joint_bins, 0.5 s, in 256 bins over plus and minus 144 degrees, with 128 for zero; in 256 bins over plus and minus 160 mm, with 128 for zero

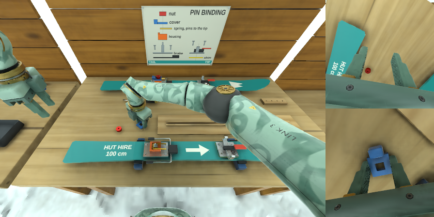R joints 86 -12 -99 54 -124 93 80, 492 102 13, 0 0 -100, -64 -77 0, 35. L joints 92 74 -73 110 137 -127 6, 428 391 196, -1 1 -100, 97 25 0, 44. Torso joints 313. Base. Head 0 49. Camera 154 0 506, 66 0 -75, 0 -100 0

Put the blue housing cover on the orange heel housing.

132 133 128 141 129 131 115 61 128 128 128 128 128 128 128 101 129 128 128 128 128 128
